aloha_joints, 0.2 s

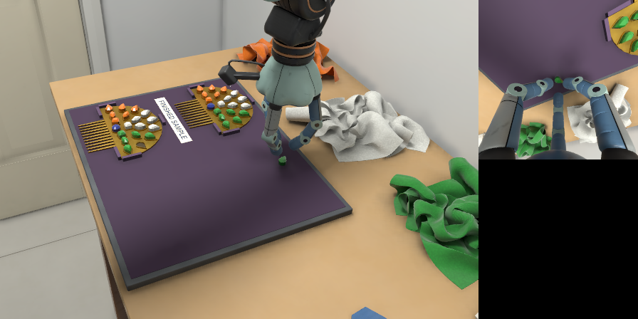R joints -12 54 54 -2 63 -20, 629 142 859, 0 0 -100, 84 54 0, 20, tips 0 -18 147, 15 9 147, -15 9 146. Torso joints 251. Base. Camera 278 -388 1335, 36 69 -63, 90 -43 3
[-0.215, 0.942, 0.945, -0.035, 1.103, -0.341, 0.14, 0.000, -0.018, 0.147, 0.015, 0.009, 0.147, -0.015, 0.009, 0.146, 0.251, 0.000, 0.000, 0.000]

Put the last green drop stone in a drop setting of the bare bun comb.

[-0.209, 0.954, 0.920, -0.034, 1.116, -0.392, 0.14, 0.000, -0.018, 0.147, 0.016, 0.009, 0.147, -0.016, 0.009, 0.146, 0.251, 0.000, 0.000, 0.000]
